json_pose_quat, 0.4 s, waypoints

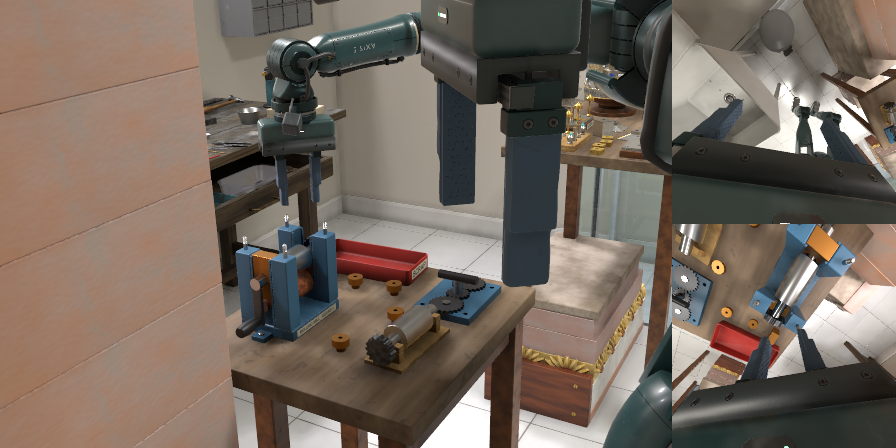R 508 -402 178, 1 0 -100, 99 11 1, 38. L 455 382 414, 0 0 -100, 0 -100 0, 110. Base. Camera 577 769 561, -10 -93 -35, -99 12 -4
{"right": {"position": [0.508, -0.402, 0.178], "rotation": [0.002, 0.667, 0.745, 0.004], "gripper": 0.038}, "left": {"position": [0.455, 0.382, 0.414], "rotation": [0.001, -1.000, 0.000, 0.000], "gripper": 0.110}, "base": [0.000, 0.000, 0.000]}

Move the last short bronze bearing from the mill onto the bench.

{"right": {"position": [0.556, -0.318, 0.177], "rotation": [0.002, 0.385, 0.923, 0.002]}}
